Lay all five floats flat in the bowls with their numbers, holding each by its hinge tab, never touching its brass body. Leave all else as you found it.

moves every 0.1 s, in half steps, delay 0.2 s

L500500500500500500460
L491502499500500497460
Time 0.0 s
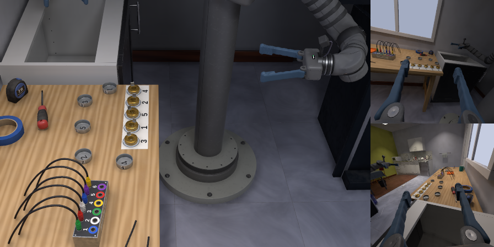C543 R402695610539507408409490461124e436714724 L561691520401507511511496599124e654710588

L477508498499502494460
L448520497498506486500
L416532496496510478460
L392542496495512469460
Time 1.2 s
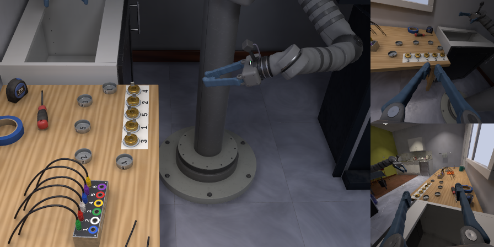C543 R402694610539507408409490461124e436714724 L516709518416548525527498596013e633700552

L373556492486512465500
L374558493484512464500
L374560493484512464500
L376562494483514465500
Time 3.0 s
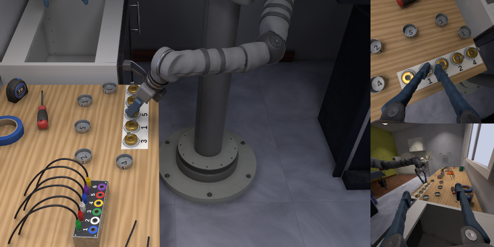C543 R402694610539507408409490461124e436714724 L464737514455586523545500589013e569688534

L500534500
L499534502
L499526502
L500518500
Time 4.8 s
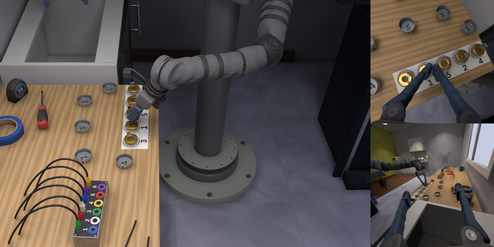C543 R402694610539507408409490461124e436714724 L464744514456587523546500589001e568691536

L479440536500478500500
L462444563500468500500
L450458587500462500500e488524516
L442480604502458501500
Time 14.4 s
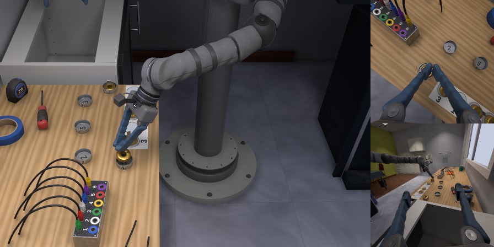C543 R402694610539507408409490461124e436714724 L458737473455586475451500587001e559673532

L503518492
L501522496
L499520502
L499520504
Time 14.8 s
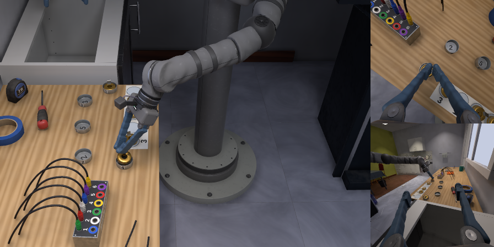C543 R402694610539507408409490461124e436714724 L459740472455586475451500587001e558674533

L499516504
L498514503
L499510502
L499508502500500500510
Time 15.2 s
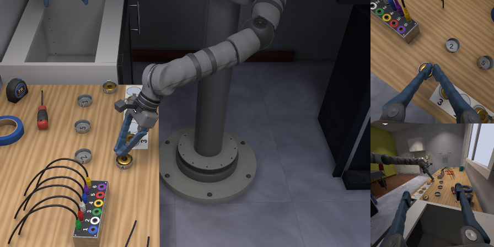C543 R402694610539507408409490461124e436714724 L458743473455586475451500587001e558675533

L500504500500500500507
hold
L500500500
hold
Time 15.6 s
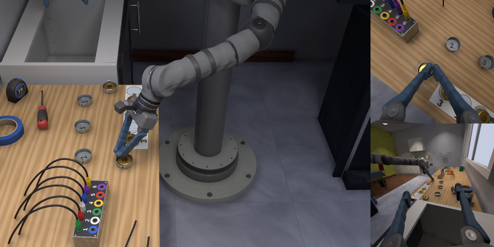C543 R402694610539507408409490461124e436714724 L458744473455586475451500587007e558676533

hold
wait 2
L500482503
L502464514500502500500
L505450548
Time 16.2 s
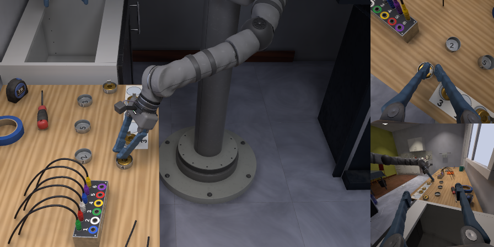C543 R402694610539507408409490461124e436714724 L458743473455586475451500587013e558675533

L510454589499504502500
L513472608
L513492608499504502500
L511508584502504501500
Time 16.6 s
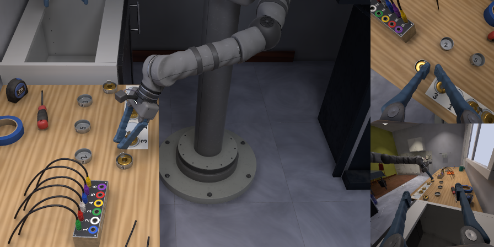C543 R401694610539507408409490461124e436714724 L459736482454585475452501588013e568672529

L507514559
L505512531
hold
hold
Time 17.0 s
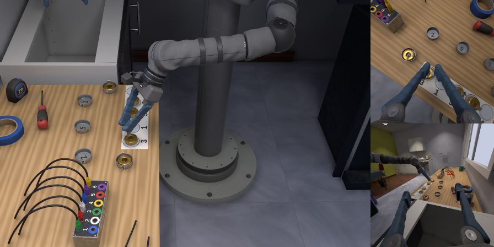C543 R402694610539507408409490461124e436714724 L461736496453585475454500589013e573674528

hold
hold
hold
hold
L500512500
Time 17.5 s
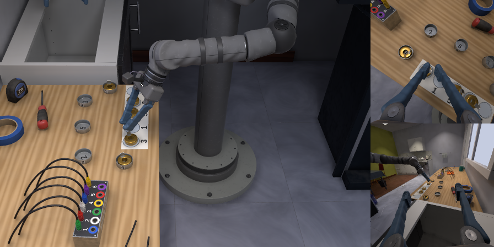C543 R402694610539507408409490461124e436714724 L461737497453585476454500589013e573674528

L498524499
L498534499
L498532499
L500526500
L500518500
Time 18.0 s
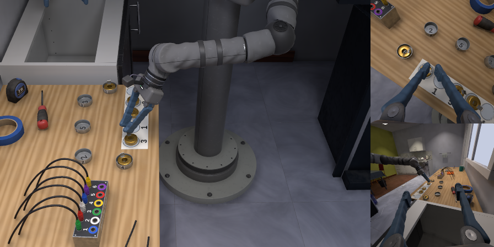C543 R402695610539507408409490461124e436714724 L461741496453585476454500589013e572676529

L500510500
hold
hold
L500500500500500500487
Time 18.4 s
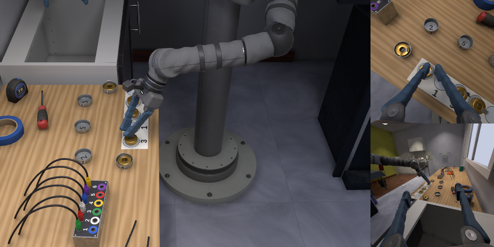C543 R402694610539507408409490461124e436714724 L461744496453585476454500589013e572678530

hold
hold
hold
hold
hold
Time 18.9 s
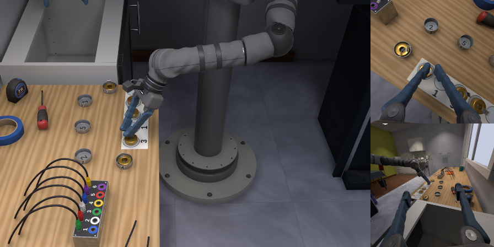C543 R402694610539507408409490461124e436714724 L461744496453585476454500589001e572678530

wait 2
L499486502
L495470506
L480448520
L462436542
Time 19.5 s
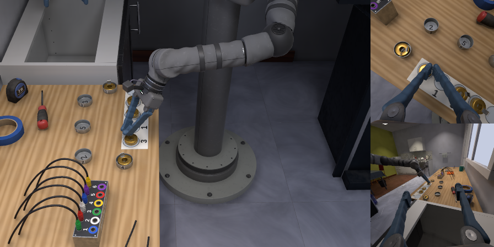C543 R402694610539507408409490461124e436714724 L461743497453585476454500589001e572677529

L438446566
L421464586
L410484598
L405494601
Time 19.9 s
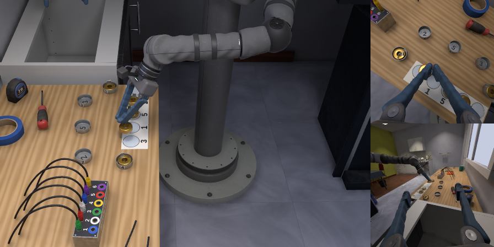C543 R402694610539507408409490461124e436714724 L454734504453585476454500589001e565672530

L406498602
L405500604
L406500602
L409504599
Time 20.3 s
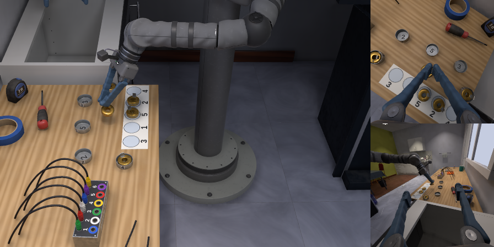C543 R402694610539507408409490461124e436714724 L438732521453585476454500589001e549672536

L421510586
L434518571499502502500
L456522547
L475524528
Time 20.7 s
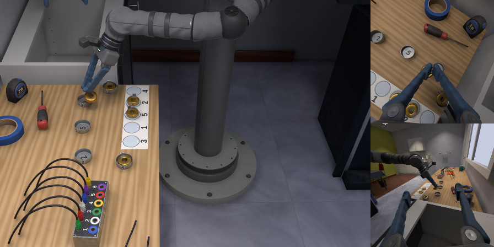C543 R402694610539507408409490461124e436714724 L423733537454585476454500589001e535672545

L489518512
hold
hold
hold
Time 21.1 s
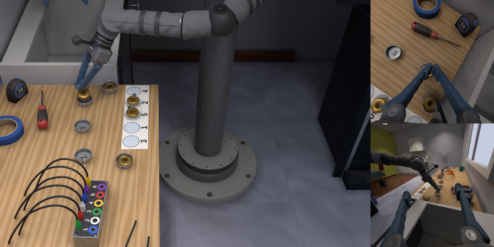C543 R402694610539507408409490461124e436714724 L418737542453585476455500589001e531674548

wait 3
L504504495
L503512492
L503518492
L502522497
L502522501
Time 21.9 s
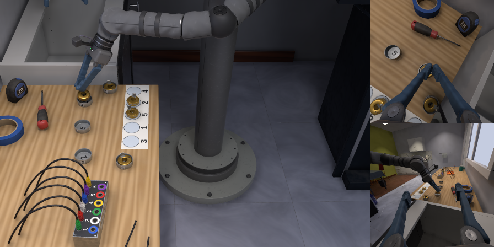C543 R402694610539507408409490461124e436714724 L418738541453585476455500589001e532675548

L499520504e496504505
L496516505e495496504
L498512503e493492503
L499510502e496494502
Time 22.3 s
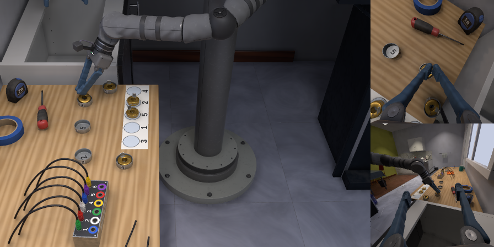C543 R402694610539507408409490461124e436714724 L418742542453585476455500589001e532676549

L499508502500500500510
L499504502500500500507
hold
hold
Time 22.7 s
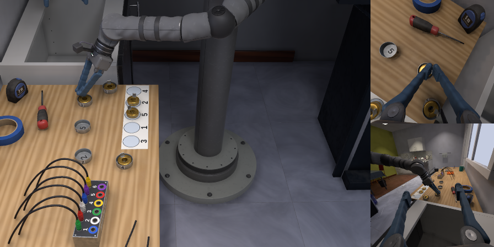C543 R402694610539507408409490461124e436714724 L418743542453585476455500589001e531675549

hold
hold
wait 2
L503484500500498500500
L511468495
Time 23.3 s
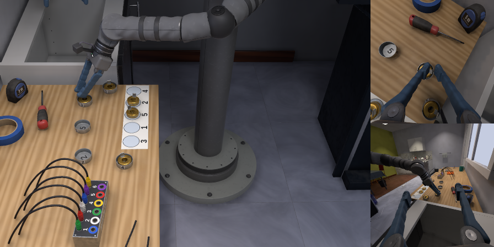C543 R402694610539507408409490461124e436714724 L418743542453585476455500589013e531675549

L539452484500492500500
L572448473501484498500
L603462461501478498500
L619478455501476498500
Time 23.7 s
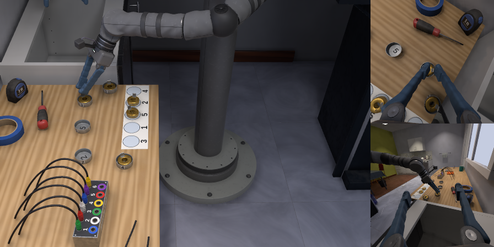C543 R401695610539507408409490461124e436714724 L423737540454585474451500587013e536671544

L628496452501476498500
L628504452502478497500
L615510457502480497500
L597516464502482497500
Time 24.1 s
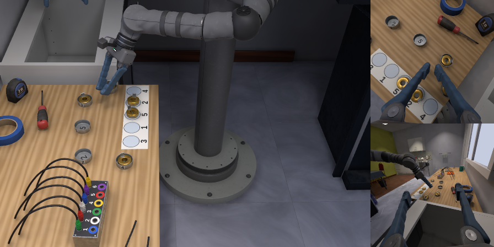C543 R402694610539507408409490461124e436714724 L444734532458585468440500580013e552669534

L570516474501486498500
L546514484
L523508492
hold
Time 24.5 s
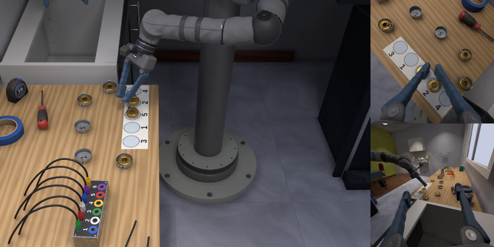C543 R402694610539507408409490461124e436714724 L458737527461585465433500574013e563669530

hold
hold
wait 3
L501514498
L501526498
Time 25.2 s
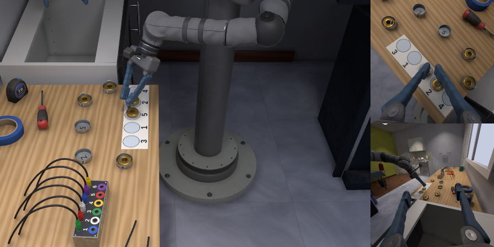C543 R402694610539507408409490461124e436714724 L459737527462586465433500574013e564669529

L500536500501500498500
L499534502
L499526502
L500518500
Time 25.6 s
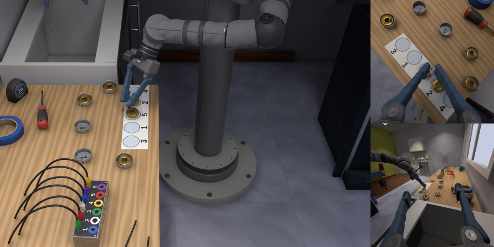C543 R402694610539507408409490461124e436714724 L459741527462586466433500574013e564672530

hold
hold
hold
L500500500500500500487
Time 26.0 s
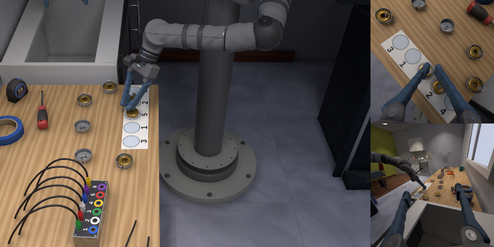C543 R402694610539507408409490461124e436714724 L459744527462586466433500574013e564673531

hold
hold
hold
hold
hold
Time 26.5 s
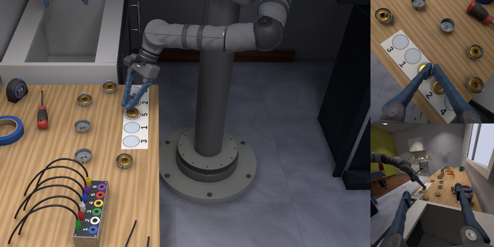C543 R402694610539507408409490461124e436714724 L459744527462586466433500574001e564673531

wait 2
L498486499
L492470497500502500500
L471446486500510500500
L444436475500518500500
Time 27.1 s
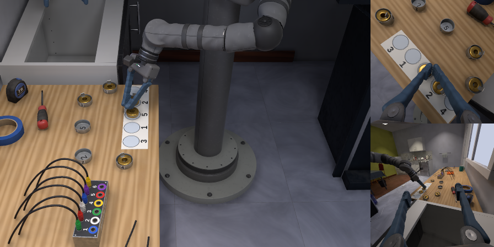C543 R402694610539507408409490461124e436714724 L459742527462586466433500574001e563672530

L410444460500524500500
L389466452500526500500
L374484446499528502500
L375498444499528502500
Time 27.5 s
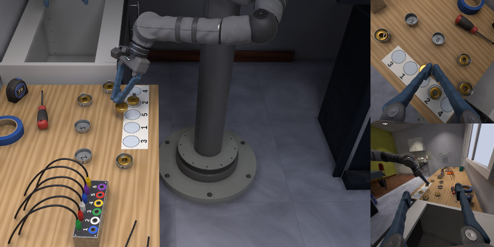C543 R402694610539507408409490461124e436714724 L446733521459587471442500582001e555667532

L387508448498526503500
L407518458498522503500
L437524472498514503500
L465526484499508502500
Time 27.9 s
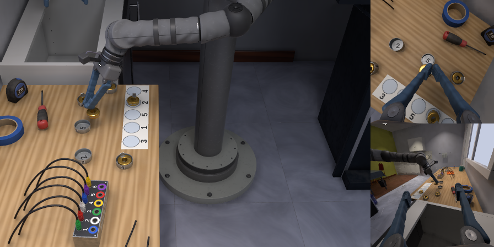C543 R402695610539507408409490461124e436714724 L426734512455587478456500590001e537669542

L484520491499504502500
hold
hold
hold
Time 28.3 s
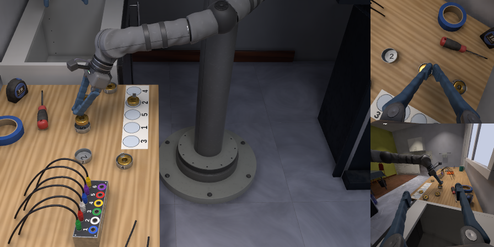C543 R402694610539507408409490461124e436714724 L422737510453586479459500591001e531671547

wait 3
L500512500
L499522502
L499530502
L500528500
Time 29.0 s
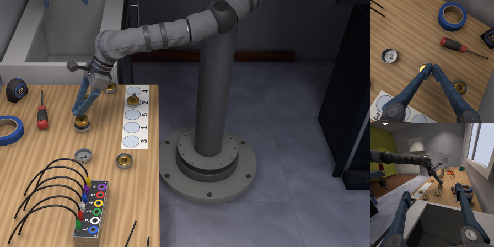C543 R402694610539507408409490461124e436714724 L422738510453586479459500591001e531672548

L500522500
L500516500500500500510
L500508500500500500507
L500504500
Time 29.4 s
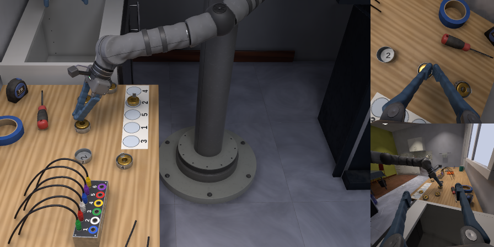C543 R402694610539507408409490461124e436714724 L422743510453586480459500591001e531674549

hold
hold
hold
hold
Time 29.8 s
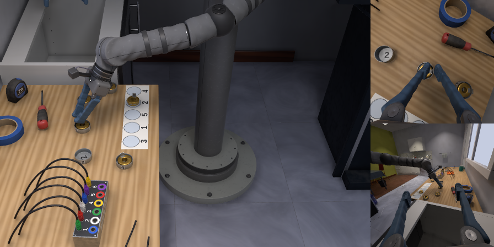C543 R402694610539507408409490461124e436714724 L422743510453586480459500591013e530674549

hold
L502486501
L507470507499504502500
L525454523496514505500
L550450544496526509500
L576460565496534512500
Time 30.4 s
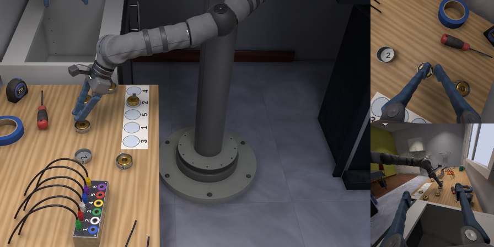C543 R401695610539507408409490461124e436714724 L423739511452585480462500592013e534672545

L592474581497540515500
L599488591499542514500
L602496594501544516500
L604500592501544516500
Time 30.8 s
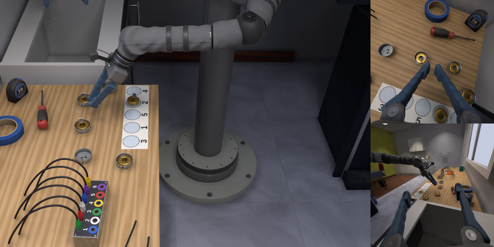C543 R401694610539507408409490461124e436714724 L436734523442581488482501598013e557673533

L600504590503542517500
L590510580502538514500
L576514569503532512500
L555514550504524508500
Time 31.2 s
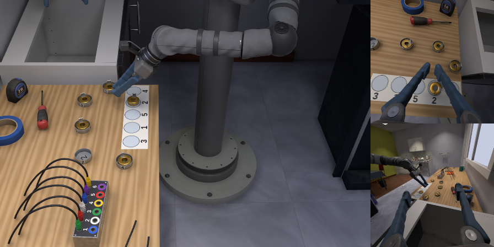C543 R402694610539507408409490461124e436714724 L453734538434575503505501600013e579678529

L539512535504516505500
L520508520
hold
hold
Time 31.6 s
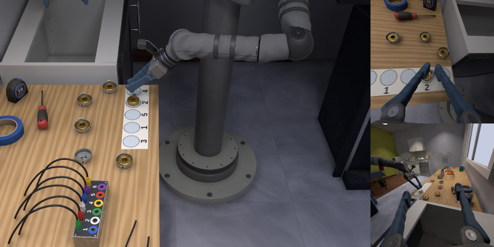C543 R402694610539507408409490461124e436714724 L461736545431572511516500599013e588680529

hold
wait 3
L500512500
L498524499
L500534500
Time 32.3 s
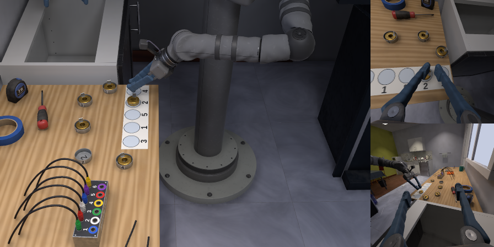C543 R402694610539507408409490461124e436714724 L461737546432572511516500599013e588680529

L500534500
L500526500
L501518498
hold
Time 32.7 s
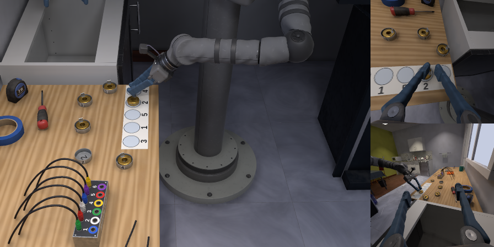C543 R402694610539507408409490461124e436714724 L461742546432572512516500599013e588683530

hold
L500502500
L500500500500502500487
hold
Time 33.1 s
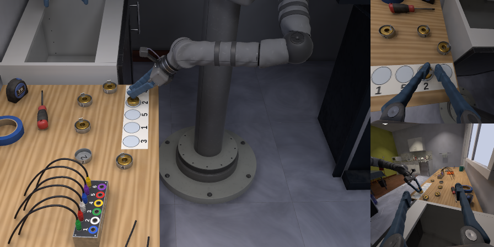C543 R402694610539507408409490461124e436714724 L461743546432572512516500599013e588684530

L500500500
hold
hold
hold
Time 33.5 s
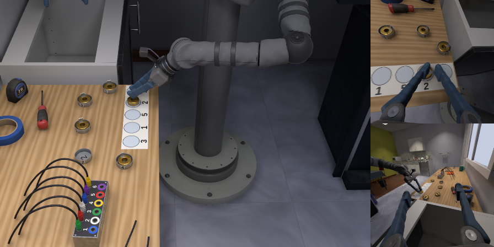C543 R402694610539507408409490461124e436714724 L461743546432572512517500599004e588684530

hold
hold
L498486499
L496470495500496500500
L486448472498488499500
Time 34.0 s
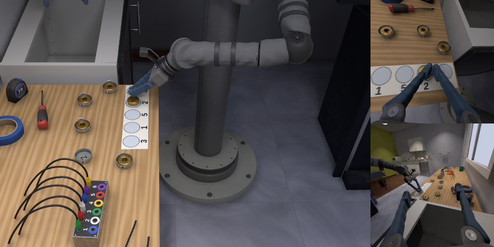C543 R402694610539507408409490461124e436714724 L461743546432572512517500599001e588684530

L473436448498478499500
L455444416500470500500
L444464393500466500500
L439484377500464500500
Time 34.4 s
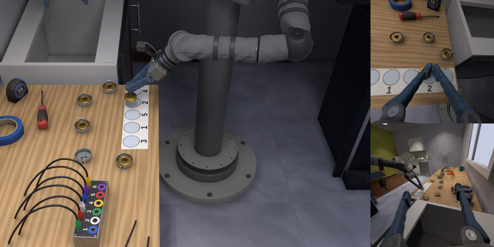C543 R402694610539507408409490461124e436714724 L457734538431572505507500600001e585680529

L435492372499462502500
L435498372497462500500
L435500372497462500500
L436500370497462500500
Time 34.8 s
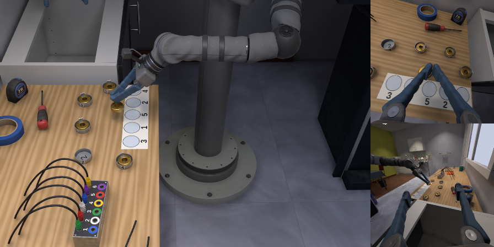C543 R402694610539507408409490461124e436714724 L447732517432572491486499599001e574679530

L436500370497462500500
L438502371497462500500
L437502376497462500500
L445510391497466500500
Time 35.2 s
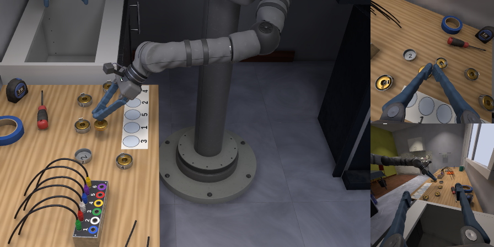C543 R402694610539507408409490461124e436714724 L436732495435573477466499594001e558677534

L454518410497470500500
L470524439497478500500
L484526464497486500500
L495520484
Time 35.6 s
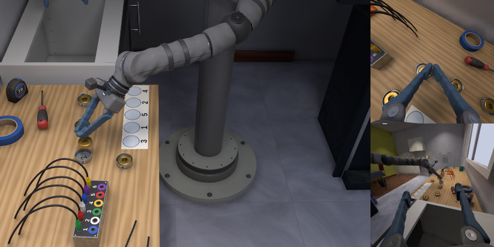C543 R402695610539507408409490461124e436714724 L428734479440572466450499587001e538675544

hold
hold
hold
hold
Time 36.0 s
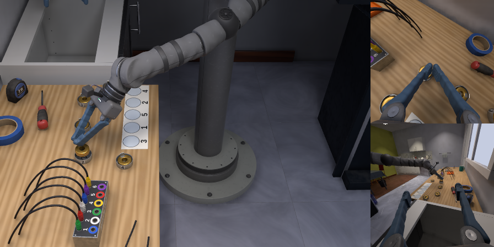C543 R402694610539507408409490461124e436714724 L427736477441572464447500585001e534675547

hold
hold
L500508500
L500518500
